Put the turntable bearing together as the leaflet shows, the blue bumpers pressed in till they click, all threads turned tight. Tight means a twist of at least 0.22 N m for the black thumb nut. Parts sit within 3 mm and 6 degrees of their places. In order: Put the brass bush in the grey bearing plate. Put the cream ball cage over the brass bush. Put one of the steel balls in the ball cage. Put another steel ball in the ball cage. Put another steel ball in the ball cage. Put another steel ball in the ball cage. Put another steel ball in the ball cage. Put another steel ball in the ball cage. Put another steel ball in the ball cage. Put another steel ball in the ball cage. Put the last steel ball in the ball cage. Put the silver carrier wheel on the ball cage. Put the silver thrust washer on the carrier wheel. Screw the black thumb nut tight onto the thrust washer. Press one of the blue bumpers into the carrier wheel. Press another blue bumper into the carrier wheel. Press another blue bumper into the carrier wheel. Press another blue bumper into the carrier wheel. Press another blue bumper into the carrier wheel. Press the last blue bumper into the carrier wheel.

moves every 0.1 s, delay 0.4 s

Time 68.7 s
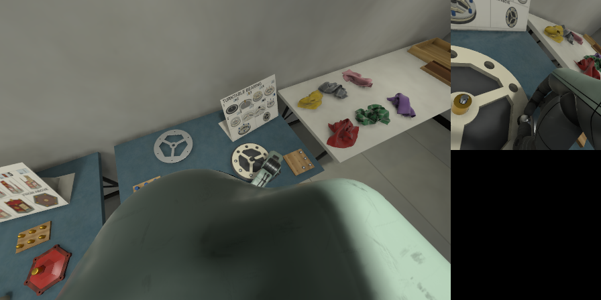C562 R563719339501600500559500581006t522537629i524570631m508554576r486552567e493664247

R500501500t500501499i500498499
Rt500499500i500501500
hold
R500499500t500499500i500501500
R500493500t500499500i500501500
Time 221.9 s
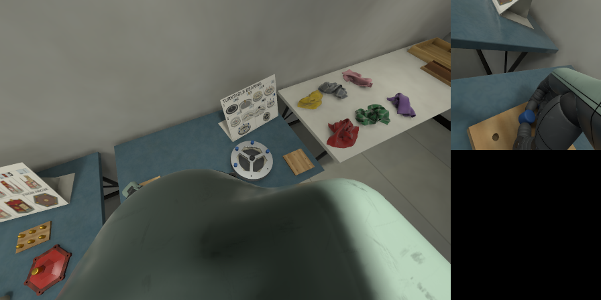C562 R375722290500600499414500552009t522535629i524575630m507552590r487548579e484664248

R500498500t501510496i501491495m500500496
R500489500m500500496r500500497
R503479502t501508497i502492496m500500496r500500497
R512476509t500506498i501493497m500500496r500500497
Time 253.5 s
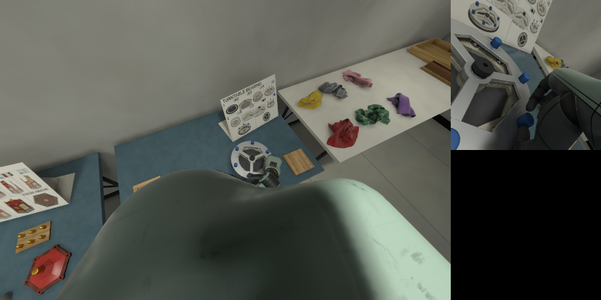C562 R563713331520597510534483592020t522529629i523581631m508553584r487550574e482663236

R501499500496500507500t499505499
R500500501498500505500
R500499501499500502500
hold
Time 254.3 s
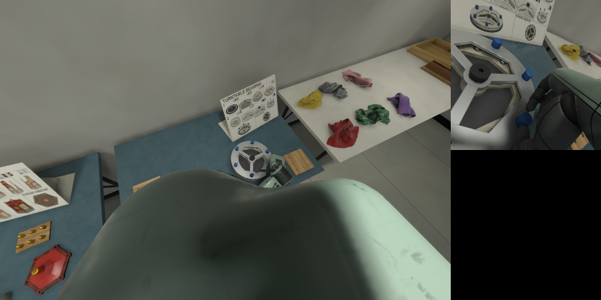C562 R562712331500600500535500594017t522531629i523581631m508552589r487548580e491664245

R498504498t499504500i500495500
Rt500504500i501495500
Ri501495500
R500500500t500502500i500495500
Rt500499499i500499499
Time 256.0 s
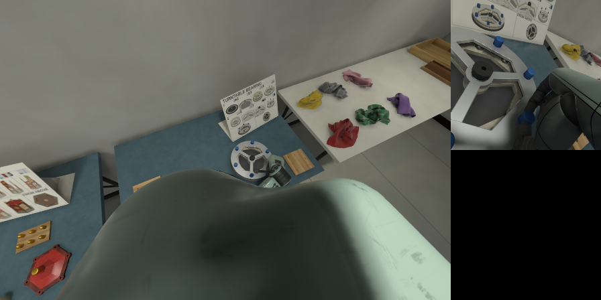C562 R562714330500600500535500594006t522538628i524572631m508552581r487549572e491664244

R500507500m500501498r500502499
R499508500499500501500
R499509499
R499510499
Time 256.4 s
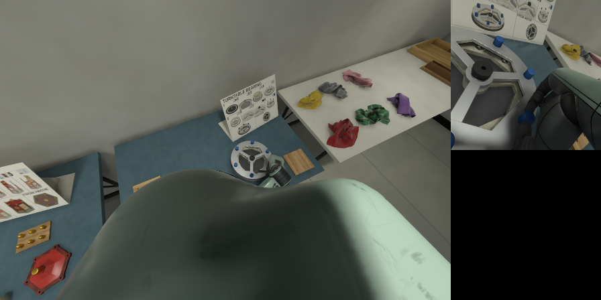C562 R562714330500600501535499594006t522537628i524572631m508553577r487550569e491664244

R499510499
hold
hold
R499508499t502513495i503487494
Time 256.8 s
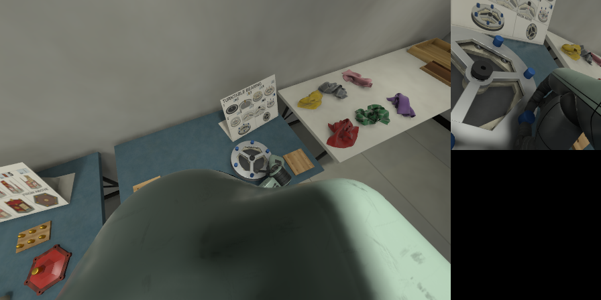C562 R562714331500600501535499594007t522537628i524572630m508554575r487552568e491664245

R499506498t500503499i500497499
R499505498t500499500i499500500
R499504499i499501500
R499502500t500498500
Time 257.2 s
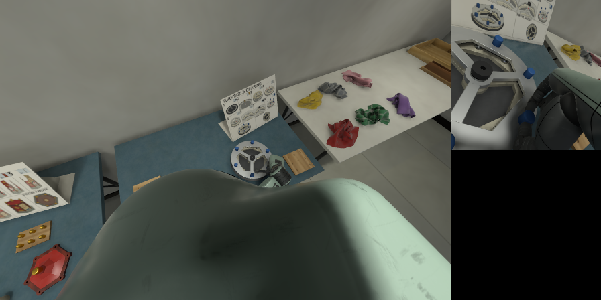C562 R562714331500600501535499594007t522537628i524572630m508554575r487552568e491664245

R499499500t500498500i500501500
R499490499t500495501i499504500
R499479499t500492501i498510500m500499505r500498504
R498470495t500490501i498513501m500499507r500499506
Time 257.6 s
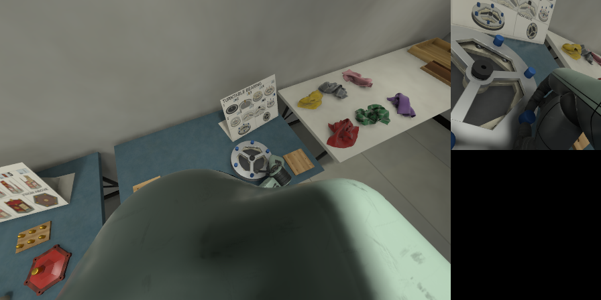C562 R562714330500600500535500594009t522536628i524573630m508554575r487552568e491664245

R495465491t500492501i499511500m500501508r500499506
R492462487t500496500i499505500m500500507r500499506
R491463484t500500499m500500506r500498505
R492469485t500501499m500499505r500498505
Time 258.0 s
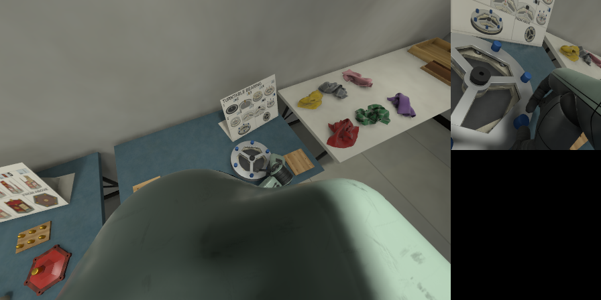C562 R561708330500600500535500594019t522529629i523580630m508553578r487551570e491664244

R493477489t500501500
R496488494
hold
hold
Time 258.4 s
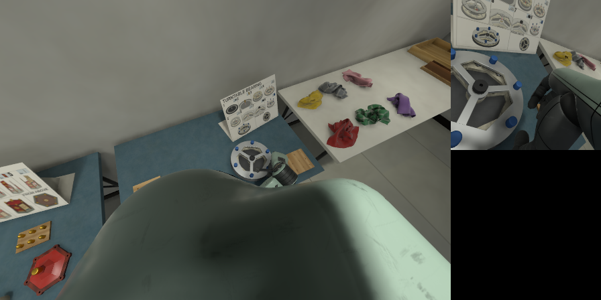C562 R558692324500600500535499594027t522524628i522588630m508553587r487549578e489664243

hold
hold
hold
hold
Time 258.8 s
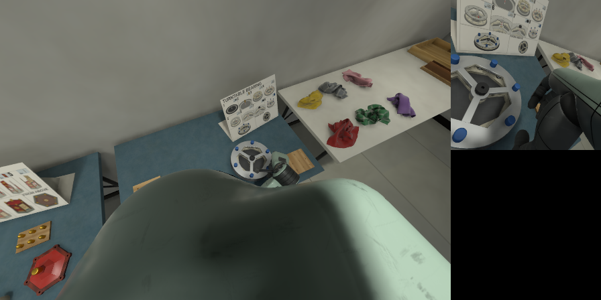C562 R557687321500600500535500594027t522525629i522588630m508552589r487548580e489664243

hold
hold
hold
hold
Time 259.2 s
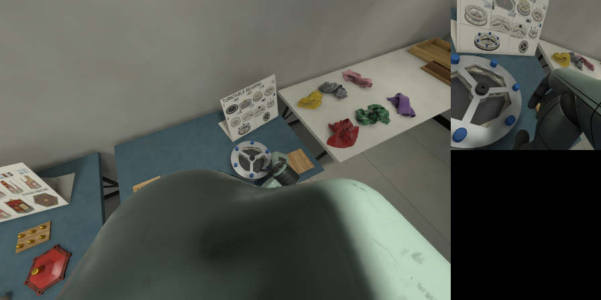C562 R557687321500600500535500594027t522525629i522588630m508552589r487548580e489664243

hold
hold
hold
hold
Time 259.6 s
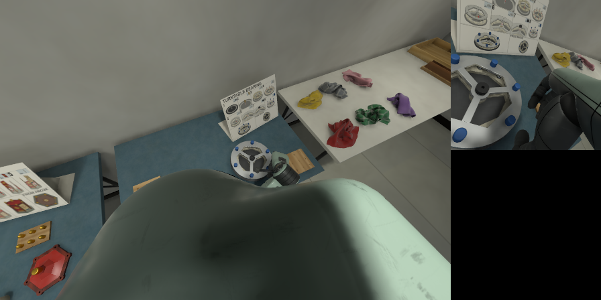C562 R557687321500600500535500594027t522525629i522588630m508552589r487548580e489664243

done
